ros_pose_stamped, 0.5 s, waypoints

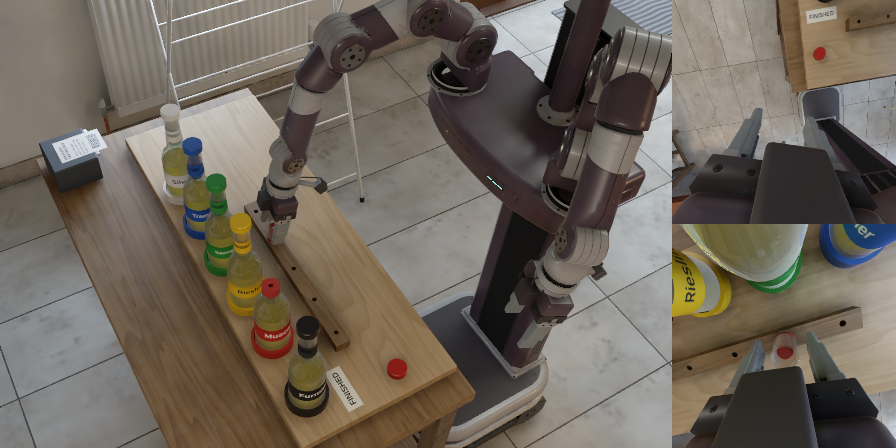R 490 -228 92, 18 -2 -98, -13 -99 0, 60. L 305 346 336, 19 -8 -98, -35 -94 1, 60. Base. Camera 986 795 1478, -35 -53 -77, -86 51 4
right_pose: {position: {x: 0.4899, y: -0.2275, z: 0.0919}, orientation: {x: 0.994, y: -0.067, z: 0.090, w: 0.006}}
right_gripper: {position: 0.0604}
left_pose: {position: {x: 0.3046, y: 0.3458, z: 0.3361}, orientation: {x: 0.979, y: -0.177, z: 0.100, w: 0.021}}
left_gripper: {position: 0.0600}
base: {forward: 0.0000, left: 0.0000, turn_left: 0.000}

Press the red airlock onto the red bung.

right_pose: {position: {x: 0.4898, y: -0.2276, z: 0.0913}, orientation: {x: 0.994, y: -0.067, z: 0.090, w: 0.006}}
right_gripper: {position: 0.0230}
left_pose: {position: {x: 0.3046, y: 0.3458, z: 0.3361}, orientation: {x: 0.979, y: -0.177, z: 0.100, w: 0.022}}
